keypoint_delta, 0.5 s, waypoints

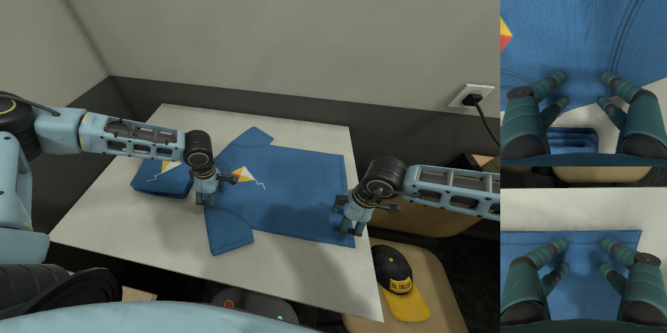R 276 538 221, 0 100 0, -20 0 -98, 39, tips 19 -27 131, 19 28 131, -19 28 131, -19 -28 131. L -122 538 304, 0 100 0, -20 0 -98, 39, tips 19 27 131, 19 -28 131, -19 -28 131, -19 26 131. Base. Head 11 52. Camera 1354, 0 78 62, 100 0 0

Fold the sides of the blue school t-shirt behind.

R500502500496500484504500516t500509500i500491500m500491500r500509500 L500501500503499515496499482t500491500i500509500m500509500r500489500 B500500500 E498499
